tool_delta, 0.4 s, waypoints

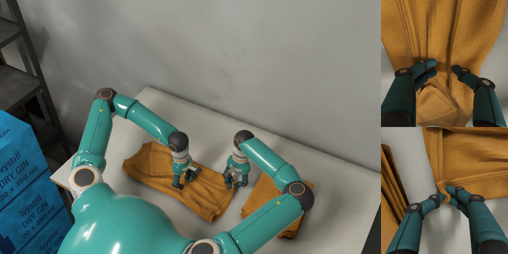R 103 1299 1019, -12 99 -2, -80 -9 59, 0, tips 0 -5 145, 12 10 147, -12 12 145. L -84 1304 1042, 4 100 5, -60 6 -80, 30, tips 0 24 145, 12 -22 147, -12 -23 146. Camera 1327, -3 70 72, 100 5 0

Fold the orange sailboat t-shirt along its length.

R500500500500500500500t500527482i500474486m500480490 L500488502500500500501t500500501i500500500m500500500
